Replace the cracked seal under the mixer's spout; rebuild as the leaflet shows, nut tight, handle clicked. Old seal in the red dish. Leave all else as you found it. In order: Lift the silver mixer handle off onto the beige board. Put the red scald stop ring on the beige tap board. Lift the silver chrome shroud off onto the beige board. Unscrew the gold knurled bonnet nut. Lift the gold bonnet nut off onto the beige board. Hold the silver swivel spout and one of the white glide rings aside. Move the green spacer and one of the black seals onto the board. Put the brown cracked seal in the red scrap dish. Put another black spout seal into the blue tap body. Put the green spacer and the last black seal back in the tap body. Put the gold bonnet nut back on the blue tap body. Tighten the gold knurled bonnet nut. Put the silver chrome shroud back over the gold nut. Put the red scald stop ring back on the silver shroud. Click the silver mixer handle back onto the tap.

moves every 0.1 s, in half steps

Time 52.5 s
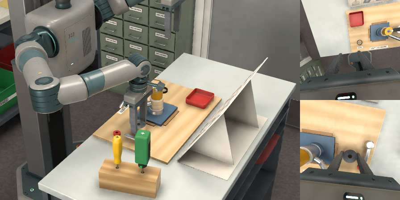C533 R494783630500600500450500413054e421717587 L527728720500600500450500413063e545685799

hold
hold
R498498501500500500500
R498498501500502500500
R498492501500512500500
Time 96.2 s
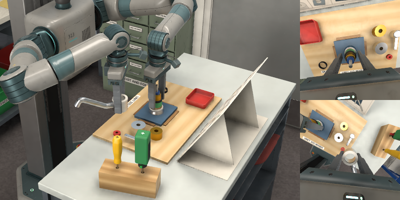C533 R478747613502600500487500401053e401705584 L511774660500600500450500413063e538700741

hold
L498500504500500500460
L498500504500500500460
L498498504500500500460
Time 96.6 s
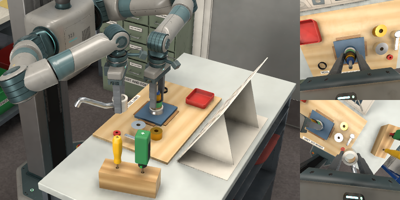C533 R478747613502600500487500401053e401705584 L511774660500600500450500413044e538701741

L498498504500500500490
L498496504500500500490
L498488504500500500490
L500474503
L500450503
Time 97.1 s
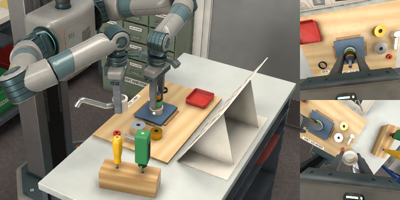C533 R478747613502600500487500401053e401705584 L511773660500600500450500413043e538700741

L500430503
L500410503
L500400506
L501394507
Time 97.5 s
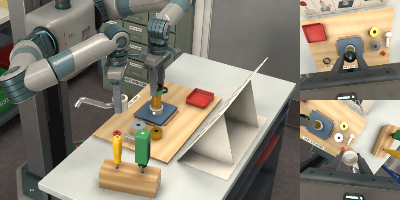C533 R478747613502600500487500401053e401705584 L511759660500600500450500413043e536694742

L504398515e483450511
L520420536e499460533
L538448560e517474557
L554484585
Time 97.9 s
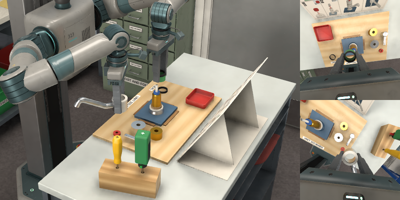C533 R478747613502600500487500401053e401705584 L515747666500600500450500413043e535687747

L564516600
L564548603
L559574594
L553596584e544558580
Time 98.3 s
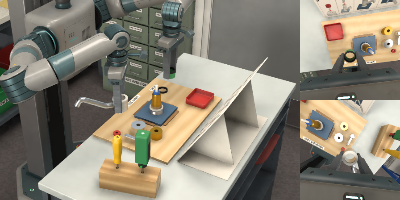C533 R478747613502600500487500401053e401705584 L524753679500600500450500413043e543691762

L545606575
L535612560
L525610545
L512594527
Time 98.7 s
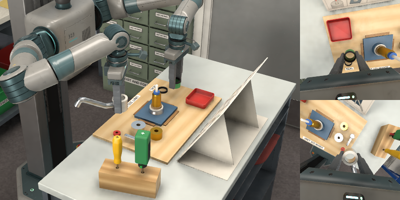C533 R478747613502600500487500401053e401705584 L531773690500600500450500413043e549701772

L506570513
L500538506
L500518503
hold
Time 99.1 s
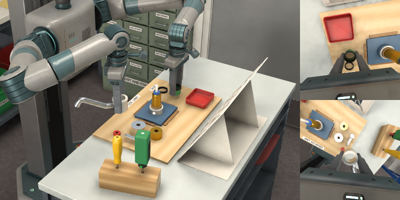C533 R478747613502600500487500401053e401705584 L531780690500600500450500413043e551706773

hold
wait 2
L500506503
L500516503
L500526503e503512497
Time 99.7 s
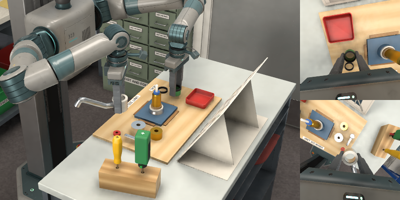C533 R478747613502600500487500401053e401705584 L531781690500600500450500413043e551707773

L500528503500500500514
hold
L500510503
hold
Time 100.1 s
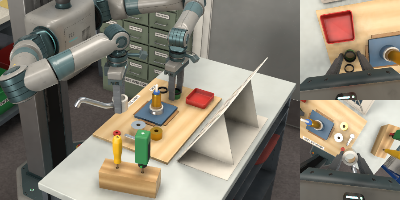C533 R478747613502600500487500401053e401705584 L532785690500600500450500413057e551708773

L500498503
L500486503
L500470503
L500440503
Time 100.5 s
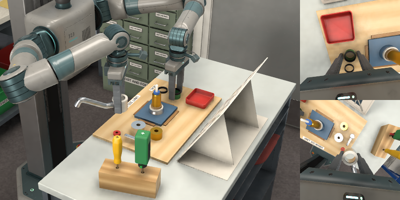C533 R478747613502600500487500401053e401705584 L532783690500600500450500413057e551708773

L498414501
L496390498
L489378491e478434490
L477378473
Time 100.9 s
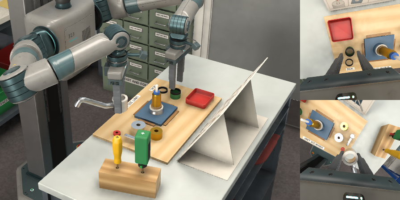C533 R478747613502600500487500401053e401705584 L531768690500600500450500413057e549700773

L466384453
L452398434500500500500
L443412420500500500503
L435434408
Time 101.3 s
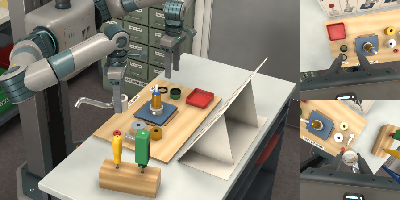C533 R478747613502600500487500401053e401705584 L525751680500600500450500413061e543690763

L430454402e446470393
L433476405
L440492417
L457506442
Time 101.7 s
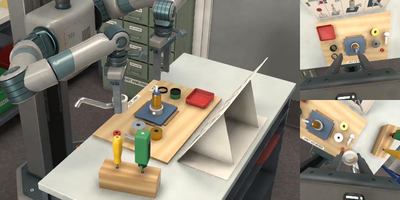C533 R478747613502600500487500401053e401705584 L514746665500600501450501413060e535686747

L474516467497500500503
L488516486
hold
hold
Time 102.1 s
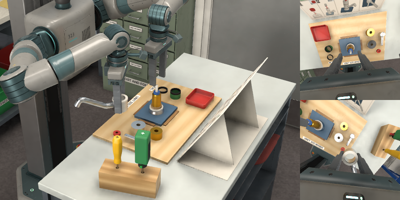C533 R478747613502600500487500401053e402705584 L511748660500600500450500413063e533687743

hold
hold
hold
hold
hold
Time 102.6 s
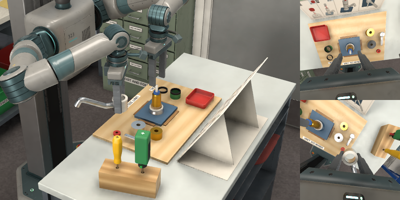C533 R478747613502600500487500401053e401705584 L511748660500600500450500413063e533687743

L498510504
L497526503
L498554501
L498576501
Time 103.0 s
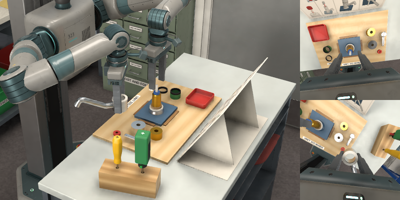C533 R478747613502600500487500401053e401705584 L511754660500600500450500413063e534689742

L500586503
L498586504e515544493
L500584503
L498582504
